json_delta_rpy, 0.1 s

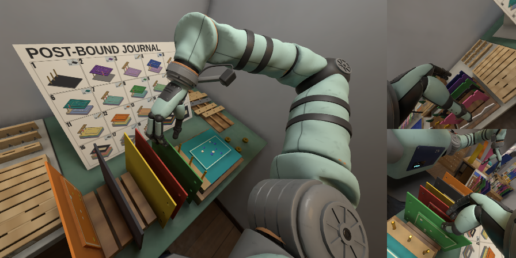R 371 -199 176, -25 -5 -97, -4 100 -4, 17, tips 13 24 104, 18 54 105, 4 54 105. L 431 271 233, 0 0 -100, -100 0 0, 81, tips 13 10 103, 18 -89 104, 3 -90 105. Base. Head -44 32. Camera 224 -62 410, 41 -60 -69, -66 -72 22

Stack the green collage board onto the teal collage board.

{"right": {"position": {"x": 0.2, "y": 0.5, "z": -5.2}}}
